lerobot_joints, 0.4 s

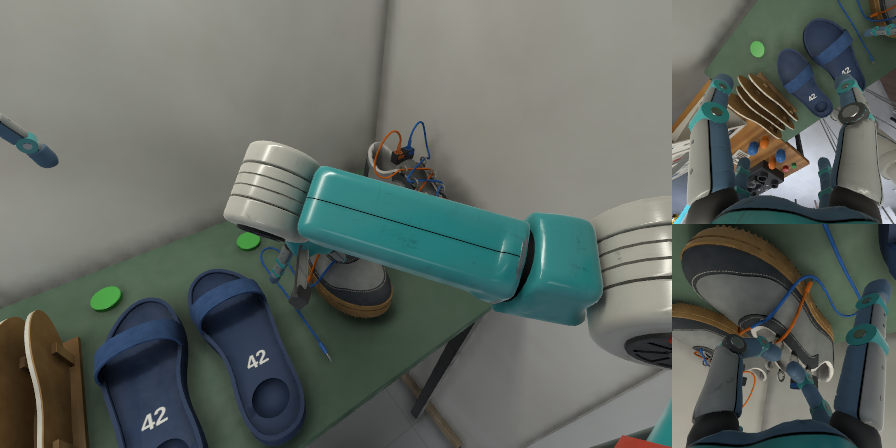R joints 12 7 -34 92 -22 -95 30, 420 -226 115, 36 -45 -82, 93 14 33, 13, tips 0 -13 111, 93 0 111, 0 13 111, -96 0 108. L joints 74 30 -69 84 -101 89 -23, 480 88 312, 0 0 -100, 0 -100 0, 126, tips 0 73 123, 73 0 123, 0 -73 123, -73 0 123. Torso joints 664. Base. Head -36 44. Camera 142 -48 462, 58 -42 -70, -59 -81 0
{"right_j1.pos": 11.8, "right_j2.pos": 7.4, "right_j3.pos": -34.0, "right_j4.pos": 92.3, "right_j5.pos": -22.4, "right_j6.pos": -95.3, "right_j7.pos": 30.2, "right_grip.pos": 10, "right_thumb_x.pos": 0.0, "right_thumb_y.pos": -13.0, "right_thumb_z.pos": 111.3, "right_index_x.pos": 93.3, "right_index_y.pos": 0.0, "right_index_z.pos": 111.2, "right_middle_x.pos": 0.0, "right_middle_y.pos": 13.0, "right_middle_z.pos": 111.0, "right_ring_x.pos": -96.0, "right_ring_y.pos": 0.0, "right_ring_z.pos": 108.3, "left_j1.pos": 73.7, "left_j2.pos": 30.1, "left_j3.pos": -68.9, "left_j4.pos": 84.4, "left_j5.pos": -101.2, "left_j6.pos": 89.3, "left_j7.pos": -23.0, "left_grip.pos": 100, "left_thumb_x.pos": 0.0, "left_thumb_y.pos": 72.7, "left_thumb_z.pos": 123.1, "left_index_x.pos": 72.8, "left_index_y.pos": 0.0, "left_index_z.pos": 123.1, "left_middle_x.pos": 0.0, "left_middle_y.pos": -72.8, "left_middle_z.pos": 123.1, "left_ring_x.pos": -72.8, "left_ring_y.pos": 0.0, "left_ring_z.pos": 123.1, "t1.pos": 664.4, "forward.pos": 0.0, "left.pos": 0.0, "turn_left.pos": 0.0, "pan.pos": -36.0, "tilt.pos": 44.4}

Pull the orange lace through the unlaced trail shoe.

{"right_j1.pos": 13.8, "right_j2.pos": 5.7, "right_j3.pos": -34.3, "right_j4.pos": 88.5, "right_j5.pos": -23.7, "right_j6.pos": -98.0, "right_j7.pos": 30.4, "right_grip.pos": 10, "right_thumb_x.pos": 0.0, "right_thumb_y.pos": -12.9, "right_thumb_z.pos": 111.3, "right_index_x.pos": 96.3, "right_index_y.pos": 0.0, "right_index_z.pos": 108.2, "right_middle_x.pos": 0.0, "right_middle_y.pos": 12.9, "right_middle_z.pos": 111.1, "right_ring_x.pos": -95.8, "right_ring_y.pos": 0.0, "right_ring_z.pos": 108.5, "left_j1.pos": 73.7, "left_j2.pos": 30.1, "left_j3.pos": -68.9, "left_j4.pos": 84.3, "left_j5.pos": -101.1, "left_j6.pos": 89.2, "left_j7.pos": -23.1, "left_grip.pos": 100, "left_thumb_x.pos": 0.0, "left_thumb_y.pos": 72.7, "left_thumb_z.pos": 123.1, "left_index_x.pos": 72.8, "left_index_y.pos": 0.0, "left_index_z.pos": 123.1, "left_middle_x.pos": 0.0, "left_middle_y.pos": -72.8, "left_middle_z.pos": 123.1, "left_ring_x.pos": -72.8, "left_ring_y.pos": 0.0, "left_ring_z.pos": 123.1, "t1.pos": 664.4, "forward.pos": 0.0, "left.pos": 0.0, "turn_left.pos": 0.0, "pan.pos": -36.0, "tilt.pos": 44.4}
